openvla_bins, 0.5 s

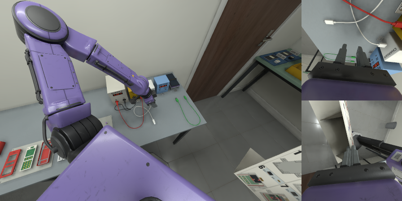R 677 298 243, -39 74 55, -69 16 -71, 2. L 22 17 658, 37 44 82, -23 -81 54, 33. Base. Head 32 56. Camera 651, 0 -56 -83

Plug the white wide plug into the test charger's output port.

128 128 128 128 128 128 0 129 142 119 128 168 187 88 128 128 128 128 128
